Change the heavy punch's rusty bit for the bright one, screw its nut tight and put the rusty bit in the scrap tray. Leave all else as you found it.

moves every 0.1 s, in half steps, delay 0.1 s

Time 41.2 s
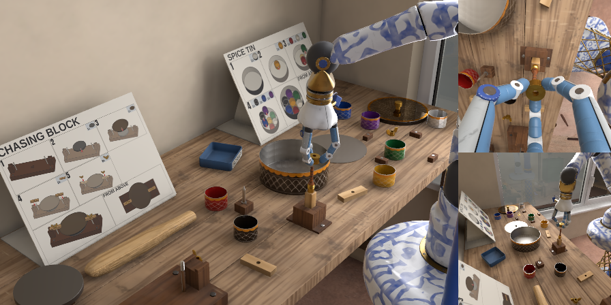C529 R551686586496600503534504406021t500483647i517510647m485510646e628596565

R543510509509582520500
R545520508508588522500
R545524508509588520500
R545534510504588515500
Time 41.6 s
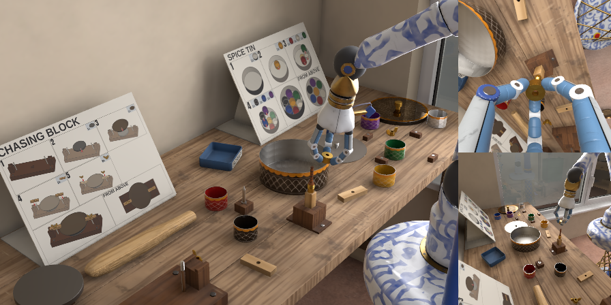C529 R559689588487598513479510403020t500483647i517510647m485509646e632589552

R545548510496588510500
R545562512487588504500
R545574512482588501500
R545582512478590498500
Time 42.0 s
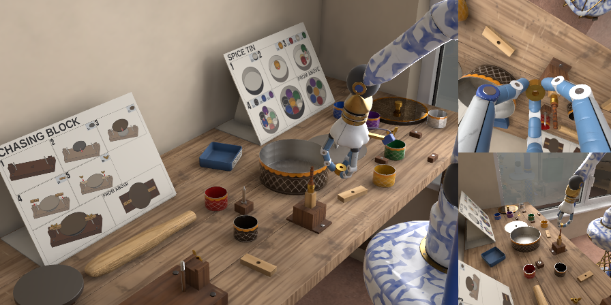C529 R569700591492598516423504436021t500483647i517510647m485509646e624584544

R543580511476586498500e492536580
R537572510478576498500e497538575
R529564509484564497500e495536562
R517558505492536499500e490530547
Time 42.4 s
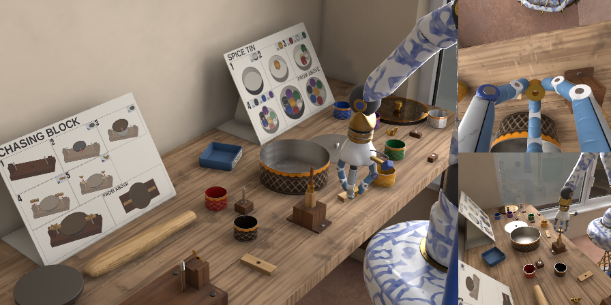C529 R578718593500600501400500495021t500483647i517510647m485509646e621593563

R508554501496512499500e485526538
R502548498e482522531
R500540498e483520526
R500522498e489510514
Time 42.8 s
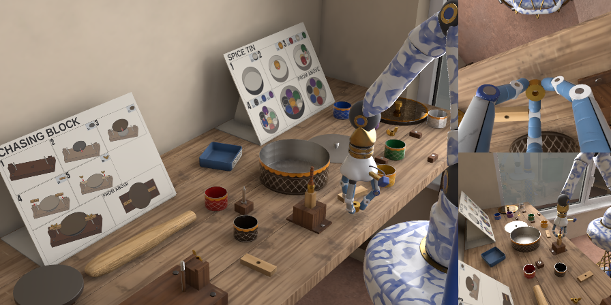C529 R579729593500600499400500500021t500483647i517510647m485509646e618599570

R500506500e495502503
Rt501512494i485490492m512493494e498500500
Rt501510495i488491493m510494495
Rt501510495
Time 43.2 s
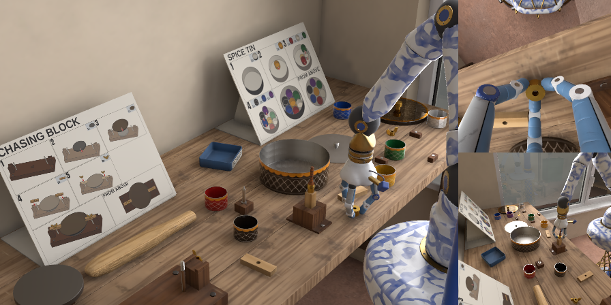C529 R579730593500600500400500500021t500482647i517510647m484509646e617599571

Rt501510495
R500502500t501511495
R500506500
R500508500
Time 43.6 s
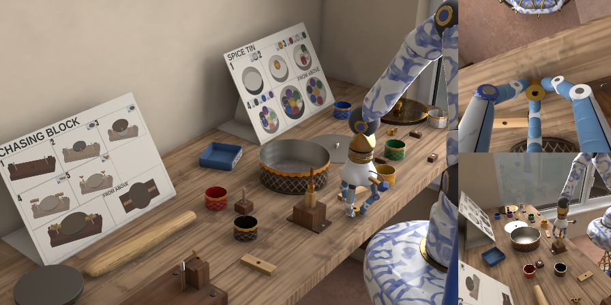C529 R579730593500600500400500500021t500482647i517509647m484509646e617599571

R500508500
R500500500t501512495i486491493m511493494
Rt501512495i485490493m512492494
Rt501512494i485490492
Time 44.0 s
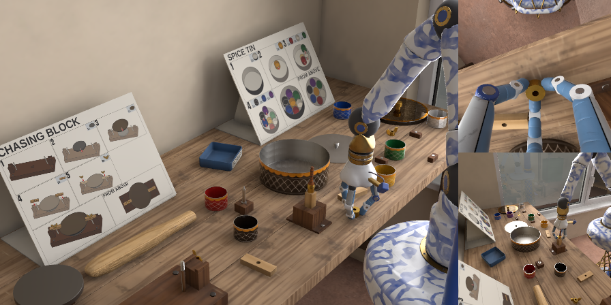C529 R579731593500600500400500500021t500482647i517510647m484509646e617600571

Rt501512495
Rt501512495
hold
Rt501511495i487492493m511494494
Rt500504498i494496498m505497498
Rt500499500i501500500m499500500
